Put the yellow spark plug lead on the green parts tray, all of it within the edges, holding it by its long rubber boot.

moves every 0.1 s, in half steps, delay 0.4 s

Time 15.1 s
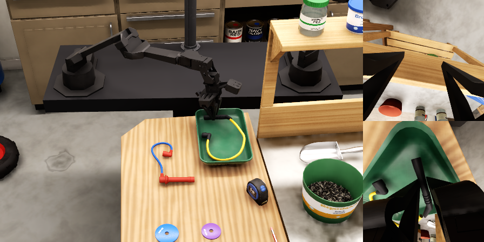C540 R529788596518597486542505590013 L687760610500600500600500501066

hold
R502476502
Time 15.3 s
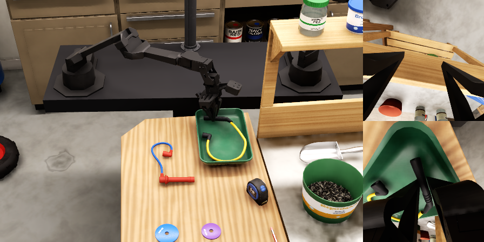C540 R529789597518597486542505590026 L687760610500600500600500501066

R498452504498500494500
R494416506496500492500
R487364513493500490500
R479316517
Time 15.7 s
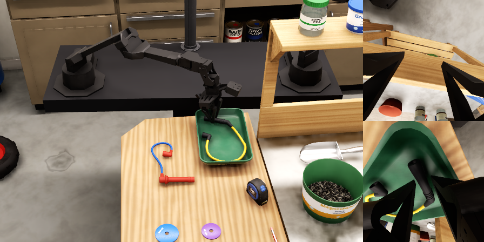C540 R529789596518597486542505591028 L687760610500600500600500501066

R473284522491500484500
R471284524
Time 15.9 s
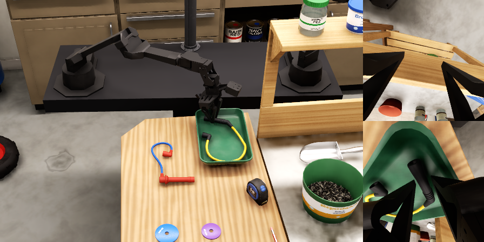C540 R529789597518597486542505590028 L687760610500600500600500501066

R469310524
R473344522
